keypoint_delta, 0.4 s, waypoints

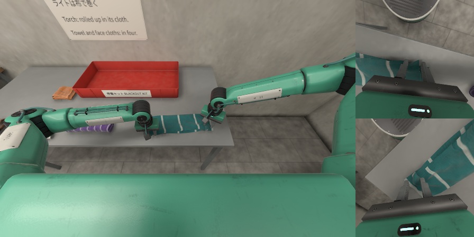R 176 573 358, 0 100 -1, -88 0 47, 31. L -150 597 310, 0 100 1, -100 0 -8, 35. Base. Head 0 55. Camera 628, 0 82 57, 100 0 0

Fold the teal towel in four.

R500509496507500523496500478 L501508499 B500500500
